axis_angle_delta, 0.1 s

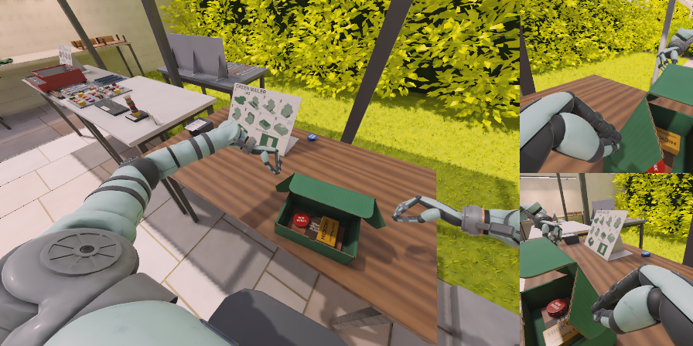R 474 -181 190, -38 66 -65, 84 54 5, 0, tips 12 37 104, 19 42 105, 4 40 105. L 505 178 190, -43 -61 -67, -78 62 -6, 0, tips 12 -35 104, 18 -41 105, 3 -41 105. Base. Head 26 42. Camera 110 37 620, 61 32 -72, 43 -90 -3

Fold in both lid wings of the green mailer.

right position: 1.1 0.7 0.2; rotation: 0.39 0.57 0.72 1.3; thumb: 0.1 0.1 0.0; index: -0.1 -0.2 0.0; middle: -0.1 0.1 0.1
left position: -0.9 0.0 0.2; rotation: -0.30 0.74 0.61 2.8; gripper: 0.0; thumb: 0.1 -0.2 -0.1; index: 0.0 0.2 0.0; middle: 0.0 0.0 0.0
base: 0.0 0.0 0.0
